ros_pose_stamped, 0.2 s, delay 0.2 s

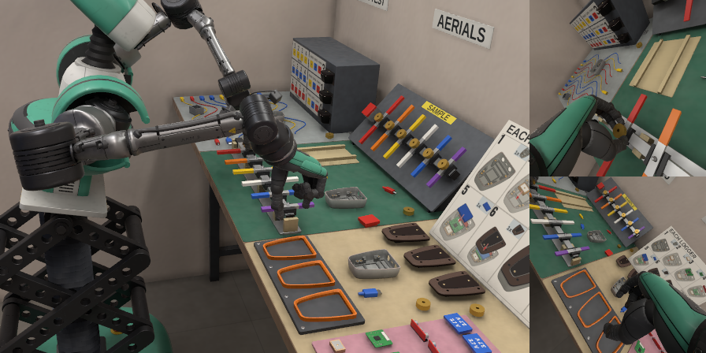R 397 -503 172, 0 0 -100, 91 42 0, 32, tips 15 14 125, 15 79 125, 7 44 74, -10 40 66, -21 39 59. L 464 48 73, 0 0 -100, -50 -87 0, 18, tips 16 -32 123, 23 -65 125, 6 -65 125, -10 -40 63, -21 -39 57. Base. Camera 65 -1384 670, 27 86 -42, 96 -28 4
right_pose: {position: {x: 0.3971, y: -0.5026, z: 0.1724}, orientation: {x: -0.537, y: -0.843, z: -0.002, w: 0.000}}
right_gripper: {position: 0.0323}
right_thumb: {thumb_x: 0.0151, thumb_y: 0.0141, thumb_z: 0.1245}
right_index: {index_x: 0.0151, index_y: 0.0792, index_z: 0.1251}
right_middle: {middle_x: 0.0066, middle_y: 0.0436, middle_z: 0.0743}
right_ring: {ring_x: -0.0098, ring_y: 0.0404, ring_z: 0.0658}
right_little: {little_x: -0.0212, little_y: 0.0386, little_z: 0.0593}
left_pose: {position: {x: 0.4641, y: 0.0483, z: 0.0727}, orientation: {x: -0.966, y: 0.259, z: 0.003, w: 0.001}}
left_gripper: {position: 0.0178}
left_thumb: {thumb_x: 0.0161, thumb_y: -0.0321, thumb_z: 0.1234}
left_index: {index_x: 0.0233, index_y: -0.0651, index_z: 0.1247}
left_middle: {middle_x: 0.0056, middle_y: -0.0647, middle_z: 0.1247}
left_ring: {ring_x: -0.0097, ring_y: -0.0401, ring_z: 0.0629}
left_little: {little_x: -0.0209, little_y: -0.0392, little_z: 0.0567}
base: {forward: 0.0000, left: 0.0000, turn_left: 0.000}

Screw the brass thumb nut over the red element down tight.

right_pose: {position: {x: 0.3969, y: -0.5019, z: 0.1729}, orientation: {x: -0.537, y: -0.843, z: -0.001, w: 0.000}}
right_gripper: {position: 0.0320}
right_thumb: {thumb_x: 0.0155, thumb_y: 0.0148, thumb_z: 0.1242}
right_index: {index_x: 0.0152, index_y: 0.0789, index_z: 0.1255}
right_middle: {middle_x: 0.0066, middle_y: 0.0437, middle_z: 0.0736}
right_ring: {ring_x: -0.0099, ring_y: 0.0404, ring_z: 0.0659}
right_little: {little_x: -0.0208, little_y: 0.0387, little_z: 0.0587}
left_pose: {position: {x: 0.4644, y: 0.0504, z: 0.0726}, orientation: {x: -0.747, y: 0.664, z: 0.001, w: -0.001}}
left_gripper: {position: 0.0028}
left_thumb: {thumb_x: 0.0167, thumb_y: -0.0471, thumb_z: 0.1186}
left_index: {index_x: 0.0223, index_y: -0.0561, index_z: 0.1227}
left_middle: {middle_x: 0.0056, middle_y: -0.0565, middle_z: 0.1219}
left_ring: {ring_x: -0.0097, ring_y: -0.0400, ring_z: 0.0582}
left_little: {little_x: -0.0207, little_y: -0.0397, little_z: 0.0535}
